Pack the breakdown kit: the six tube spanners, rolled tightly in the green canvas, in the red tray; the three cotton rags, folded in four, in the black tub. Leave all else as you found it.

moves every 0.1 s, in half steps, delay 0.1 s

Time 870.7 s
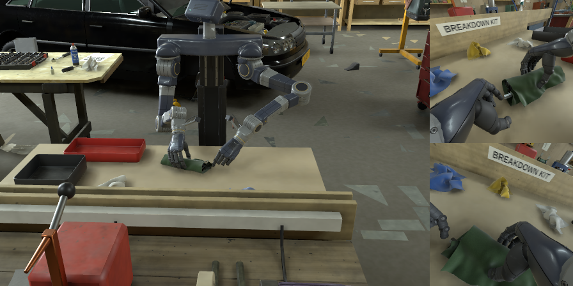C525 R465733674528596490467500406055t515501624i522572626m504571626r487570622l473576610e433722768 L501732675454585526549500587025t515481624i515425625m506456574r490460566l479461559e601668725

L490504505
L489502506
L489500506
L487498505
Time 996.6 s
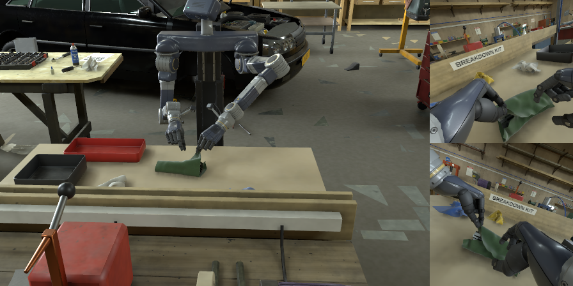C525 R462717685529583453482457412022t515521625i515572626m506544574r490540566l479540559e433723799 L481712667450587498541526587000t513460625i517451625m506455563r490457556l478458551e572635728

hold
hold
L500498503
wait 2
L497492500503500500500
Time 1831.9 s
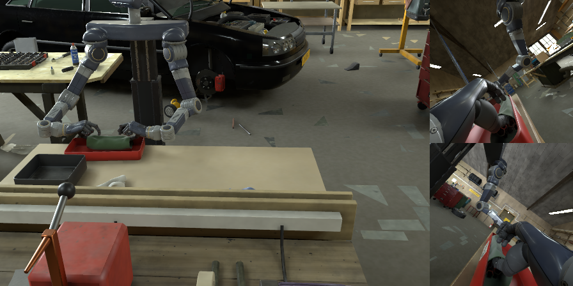C525 R351721729571570511569428511031t515524624i524570625m506570625r490540565l478540557e303694791 L386721730423562518560579487031t515476624i524430625m506429625r490459563l478460558e468704784

R506496503l501500502 L500496503r500500502l500500502
R506494503 L500496503r500500502
Rl500500501 L499496501
R503496503 Lt500499500r500501501
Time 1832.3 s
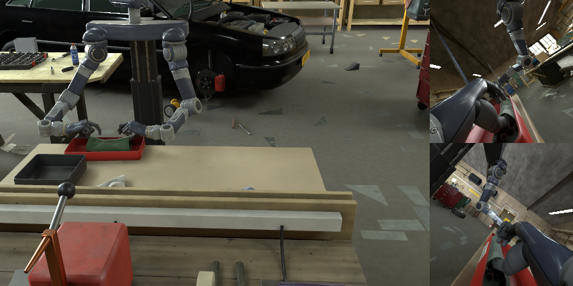C525 R351721729571570511569428511031t515524624i524570625m506570625r490541566l479539559e303695792 L386721730423562518560579487031t515477624i524431625m506430625r490459565l478461559e468704784

L500498503
R503498503 L500498503r500501501
hold
hold
hold
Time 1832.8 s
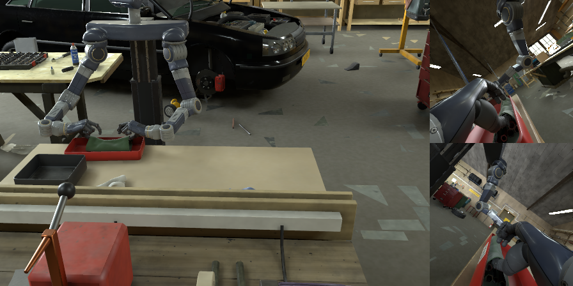C525 R352720729571570511569428511031t515524624i524570625m506570625r490541566l478539559e303695792 L386721730423562518560579487030t515476624i524431625m506430625r490460566l478460560e468704784

R501498501
hold
hold
Lt500499500
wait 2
R499500501 L503498503499500499500
R496500502500500503500 L506500503497500494500
R492502500 L509500502497500492500t500499500
R489502500499500504500 L510500501498500490500
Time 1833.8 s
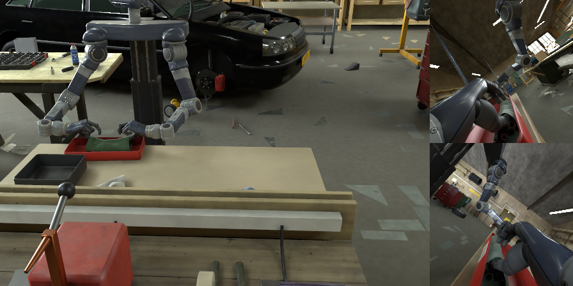C525 R351721729570570511570429510031t515524624i524570625m506570625r490541566l478539559e302694792 L387721730426565517563576485030t515476624i524431625m506430625r490460566l478460560e469704784

R489502500500500506500e489490498 L510500501498500490500
R490502502500500506500 L510502501497502492500
R490502502499500504500 L510500501497502492500e514494491
R489502500499500504500 L508500500497500492500
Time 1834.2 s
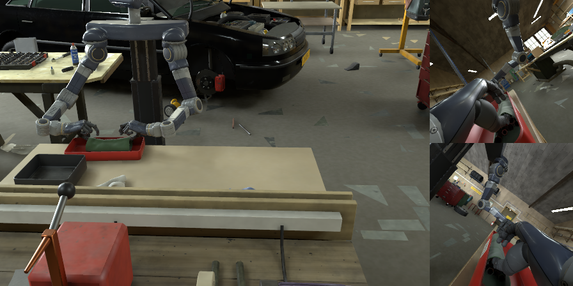C525 R348722729568573511572432511031t515524624i524570625m506570625r490541566l478539559e301693791 L389722730430570516568571483029t515475624i524431625m506430625r490460566l478460560e470704784

R490500499 L510500498498500493500t500501500
R490500499500500503500 L508500500500500494500
R489500500499500504500 L507500501498500496500
R489500500 L507500501498500496500
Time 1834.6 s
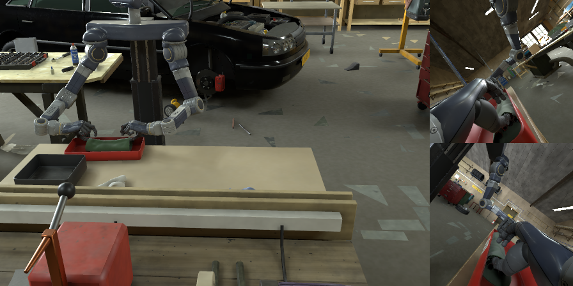C525 R345722728566575510574434511031t515524624i524570625m506570625r490541566l478539559e300692791 L391722729434573515571568483030t515476624i524431625m506430625r490460566l478460560e472703783

R489498500499500504500 L508500500498500496500
R489498500 L510498498498500496500
R489498500 L510498498500500494500
R490498499499502501500 L510496498
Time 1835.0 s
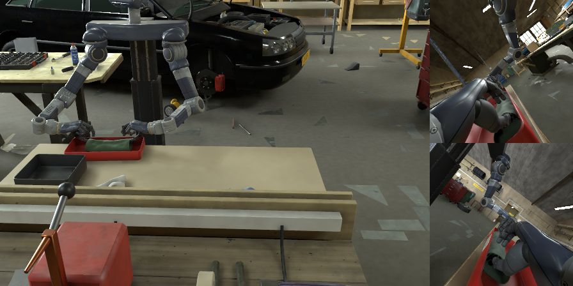C525 R342722728564576510575435511031t515524624i524570625m506570625r490541566l478539559e298691790 L393722728436576515574565482030t515476624i524431625m506430625r490460566l478460560e473703783

R491494498 L508494497499498499500
R494492497 L510492495499498499500
R494490497501502501500 L508492497
R494490497 L510492495500498500500
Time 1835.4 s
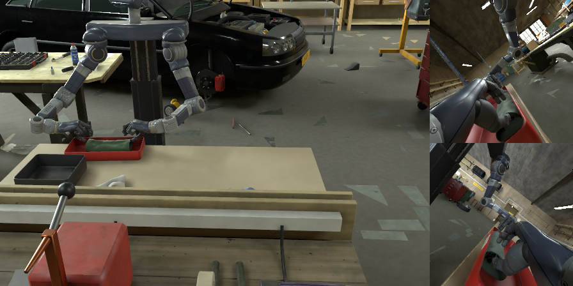C525 R341721727564577509576436510031t515524624i524570625m506570625r490541566l478539559e298690790 L394721727437577514575564483030t515476624i524431625m506430625r490460566l478460560e473702782

R494490497500502500500 L508492497
R496490499 L508492497500498500500
R496490499500502500500 L508492497500498500500
R497492497 L508492497500498500500
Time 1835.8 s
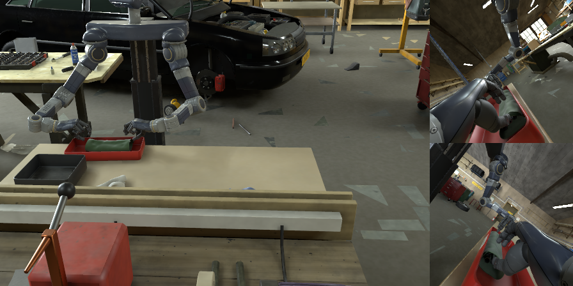C525 R339719726564577508576436509031t515524624i524570625m506570625r490541566l478539559e297690790 L396719726437577513575564484030t515476624i524431625m506430625r490460566l478460560e474702782

R497494497 L506494497
R499496499500502500500 L504496498
hold
L501498501
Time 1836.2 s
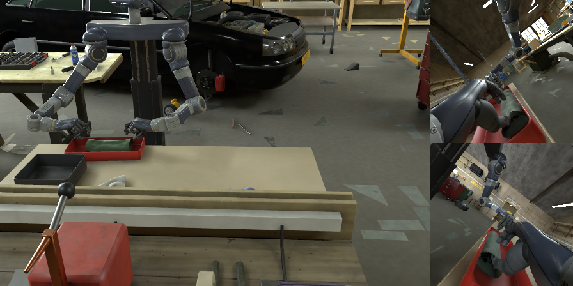C525 R339718725564577508576436508031t515524624i524570625m506570625r490541566l478539559e297690790 L397719725437577513575564485030t515476624i524431625m506430625r490460566l478460560e474702782

hold
hold
hold
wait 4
R501478499497506506500e491494510 L501480499500494494500
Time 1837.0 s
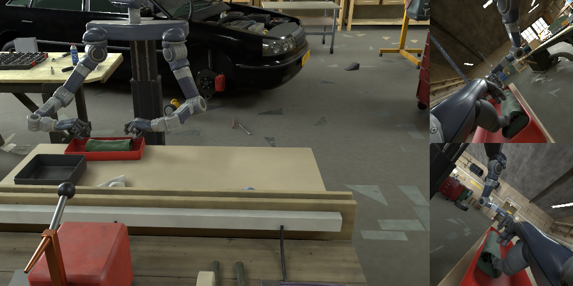C525 R339718725564577508576436508031t515524624i524570625m506570625r490541566l478539559e297690790 L397718725437577513575564485030t515476624i524431625m506430625r490460566l478460560e474702782

R503456494498512514500 L504458493498488487500
R504440487498518520500 L507440487498484482500
R508434480499522521500 L508434480498482479500e530480473
R509444476502526518500 L509446476501478482500e530480476
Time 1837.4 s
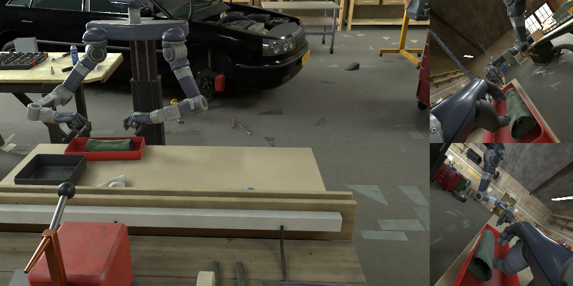C525 R339705721552585498585448497031t515524624i524570625m506570625r490541566l478539559e294688794 L398706721448585504585552494030t515476624i524431625m506430625r490460566l478460560e478700780

R509462476503530514500 L510462474502474486500
R509474478505532510500 L512472475505470488500
R511478480506532508500 L512478478505468491500
R511480480506532508500e496498513 L513482477507466493500
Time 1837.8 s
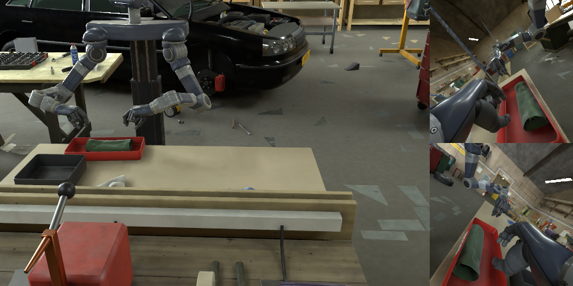C525 R340701716544589492586455477031t515524624i524570625m506570625r490541566l478539559e293688796 L401701715455589497588545513030t515476624i524431625m506430625r490460566l478460560e481698778

R512482478506532508500e495496509 L513482474507466493500
R512484475509534508500e496496504 L514482473505466491500
R513484474509534508500e496496499 L514484473507468490500
R513484474506534508500e493494496 L514484470507468490500
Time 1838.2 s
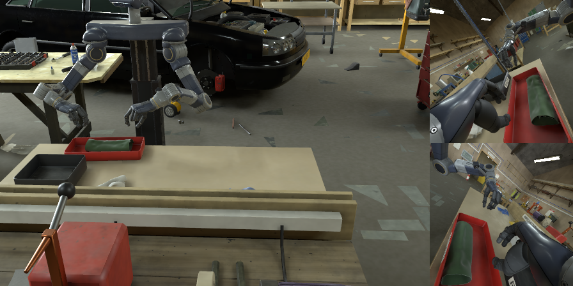C525 R342697710536593488580463453031t515524624i524570625m506570625r490541566l478539559e292686797 L404697709462592492584538538030t515476624i524431625m506430625r490460566l478460560e483697777

R513482474506532508500 L514484470507466490500
R513482474506532508500 L513482471505466491500
R513482474506534508500 L513482471505468491500
R513482474507534507500 L513484471507468490500
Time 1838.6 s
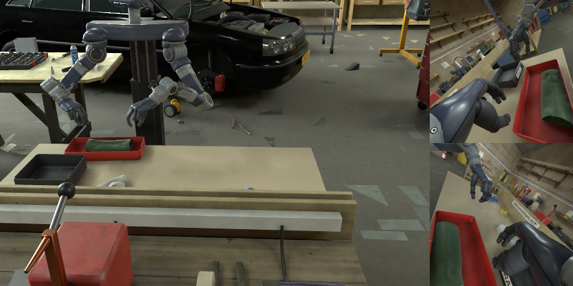C525 R345694704526595485568471432031t515524624i524570625m506570625r490541566l478539559e290684794 L407694702472595488575530560030t515476624i524431625m506430625r490460566l478460560e484694772

R514484473507534507500 L514484470507466490500
R514484473506532508500 L514484470505466491500
R513482471506532508500 L514482470507468493500e501474460
R513482471506534508500 L514482470507468493500e501470457
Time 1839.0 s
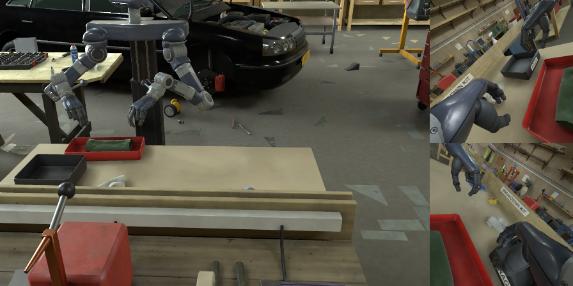C525 R347690697517597485550478416031t515524624i524570625m506570625r490541566l478539559e288680786 L410691694481597488559521578030t515476624i524431625m506430625r490460566l478460560e484690764

R514484473509534508500 L514484470507466490500
R513484474509534508500 L514484470507466490500
R512482473506534508500e507466439 L514482470505468491500
R512482473506532508500 L513484471505470491500
